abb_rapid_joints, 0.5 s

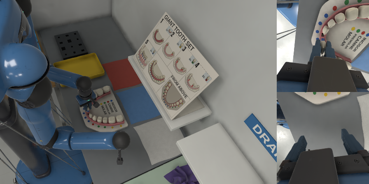R joints 27 -11 117 21 -114 -106, 340 -264 138, 2 36 -93, 100 -5 0, 94. L joints -49 -11 115 0 -104 151, 268 1 112, 0 0 -100, 98 21 0, 15. Torso joints 772. Base. Camera 163 -695 1252, 30 50 -81, 92 -38 10
T_ROB_R: MoveAbsJ [26.6,-10.5,116.9,21.1,-113.6,-106.2], vmax, fine, tool0;
T_ROB_R: g_MoveTo 94.0;
T_ROB_L: MoveAbsJ [-48.7,-10.7,115.0,0.2,-104.2,151.1], vmax, fine, tool0;
T_ROB_L: g_MoveTo 15.0;
Set_torso [772.1];
Set_base [0.0,0.0,0.0];

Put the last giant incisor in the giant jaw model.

T_ROB_L: MoveAbsJ [-48.7,-10.7,113.8,0.1,-103.1,151.3], vmax, fine, tool0;
T_ROB_L: g_MoveTo 11.4;
Set_base [0.1,0.1,0.0];
